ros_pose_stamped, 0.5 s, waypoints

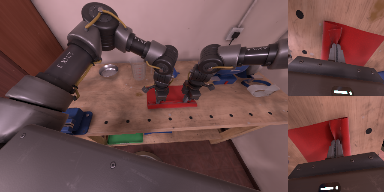R 513 -145 907, 0 0 -100, -95 -30 0, 2. L 464 18 907, 0 0 -100, 95 30 0, 2. Base. Camera 120 20 1393, 59 15 -79, 24 -97 0
right_pose: {position: {x: 0.5128, y: -0.1446, z: 0.9069}, orientation: {x: 0.806, y: -0.592, z: 0.000, w: 0.000}}
right_gripper: {position: 0.0020}
left_pose: {position: {x: 0.4638, y: 0.0175, z: 0.9071}, orientation: {x: -0.593, y: -0.805, z: 0.000, w: 0.000}}
left_gripper: {position: 0.0020}
base: {forward: 0.0000, left: 0.0000, turn_left: 0.000}

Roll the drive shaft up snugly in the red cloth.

right_pose: {position: {x: 0.5161, y: -0.1452, z: 0.9047}, orientation: {x: 0.806, y: -0.592, z: 0.001, w: -0.003}}
right_gripper: {position: 0.0200}
left_pose: {position: {x: 0.4656, y: 0.0173, z: 0.9050}, orientation: {x: -0.595, y: -0.803, z: -0.003, w: 0.004}}
left_gripper: {position: 0.0198}
base: {forward: 0.0001, left: 0.0000, turn_left: 0.000}
